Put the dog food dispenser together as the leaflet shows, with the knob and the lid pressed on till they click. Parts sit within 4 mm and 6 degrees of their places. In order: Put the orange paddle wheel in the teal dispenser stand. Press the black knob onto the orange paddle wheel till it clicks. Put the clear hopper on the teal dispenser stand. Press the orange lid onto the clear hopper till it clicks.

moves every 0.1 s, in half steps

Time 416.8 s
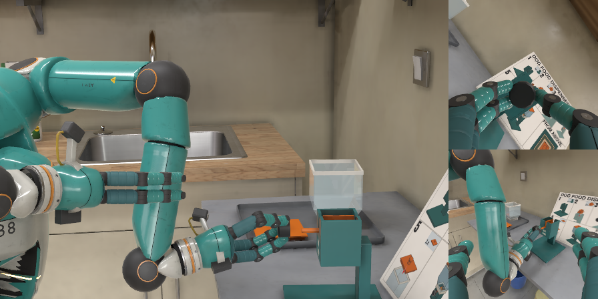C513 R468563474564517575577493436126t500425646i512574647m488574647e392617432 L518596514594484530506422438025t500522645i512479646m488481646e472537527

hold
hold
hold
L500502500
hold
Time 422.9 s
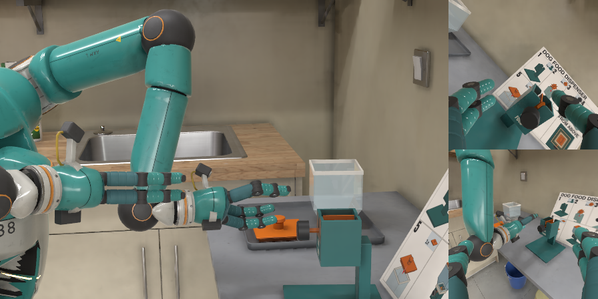C513 R468563474564517575577493436126t500425646i512574647m488574647e392617432 L518587528597507524523434428081t500549646i512451647m488452647e474513541

L534470592517508532500t500526500i500479501m500479501e498418611
L535478594517508532500t500516500i500488500e503438645
L536486595517510532500t500506500i500492499m500491499e496460670
L536486595515512531500t500504499e481478689
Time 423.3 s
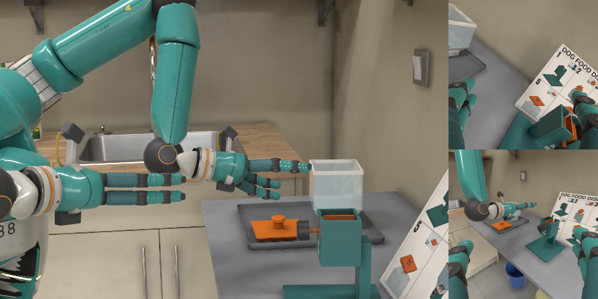C513 R468563474564517575577493436126t500425646i512574647m488574647e392617432 L526582547594527520532451419126t500573646i512430647m488429647e474499570

L535486594515514531500t500502499e461494693
L534492597515516531500e445512685
L536494595514516529500i500499500e434522663
L538492594514518529500e426532642
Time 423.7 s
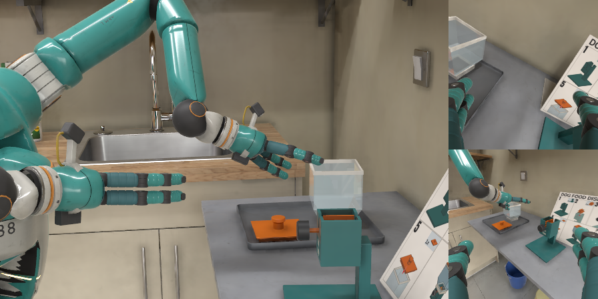C513 R468563474564517575577493436126t500425646i512574647m488574647e392617432 L534580568588546515532468411126t500575645i512426646m488426647e464501609

L538490594513520528500e424536619
L538494594513520528500e433542594
L539496596513520528500e445540571
L539500596514520529500e461538551
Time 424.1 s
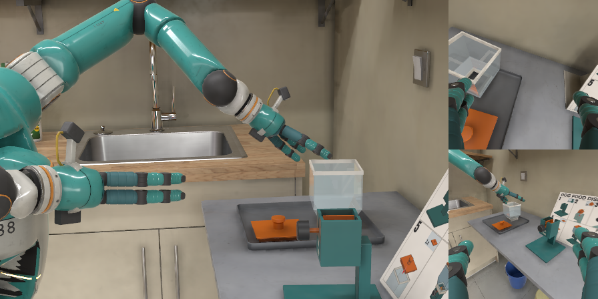C513 R468563474564517575577493436126t500425646i512574647m488574647e392617432 L542579585579560509526481405126t500575645i512426647m488426646e450509630

L540496595512522526500e473532535
L539500596512522526500e488524521
L539504596511524524500e505518506
L539510596511524524500e518514497
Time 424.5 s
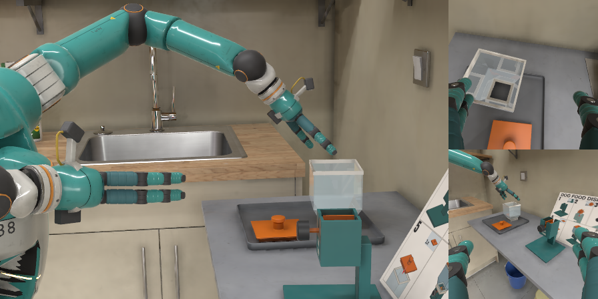C513 R468563474564517575577493436126t500425646i512574647m488574647e392617432 L551580608564576503511495401126t500575645i512426647m488426646e447514635

L534516582510522520500e527518490
Re500500500 L525518561508518517500e529520489
L515510534504510509500
L504500512501504502500
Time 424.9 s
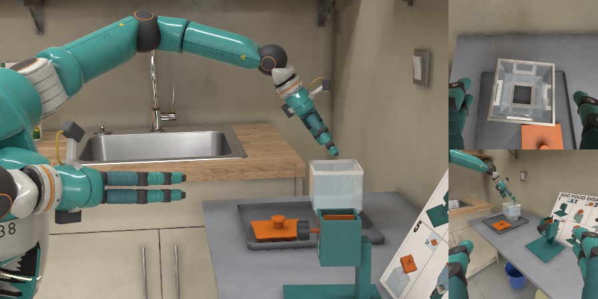C513 R468562474564517575577492436126t500425646i512574647m488574647e392617432 L557583621555584498498499400126t500575645i512426647m488426646e452518633

hold
hold
L508522497500504500500
L512544493500508500500
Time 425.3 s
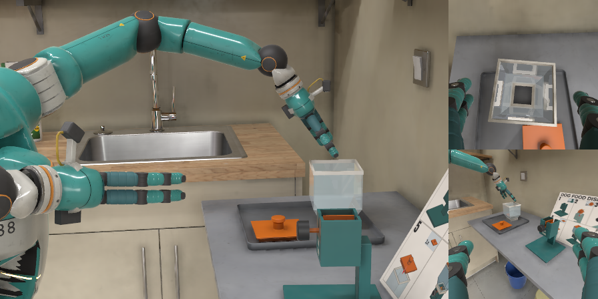C513 R468563474564517575577493436126t500425646i512574647m488574647e392617432 L558585620555584498496500400126t500575645i512426647m488426646e453519632

L511550494
L508542497
L504536499
L506532501
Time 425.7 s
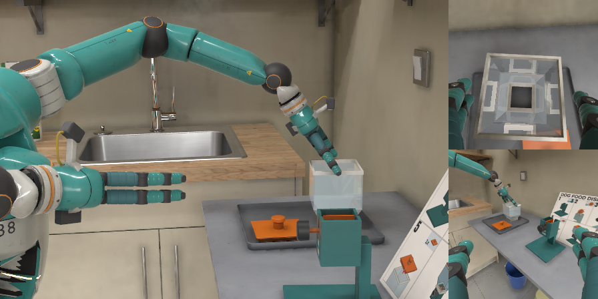C513 R468563474564517575577493436126t500425646i512574647m488574647e392617432 L560595619554584496494500400126t500575645i512426647m488426646e456522630

L504524502
L503516500
L502506499
hold
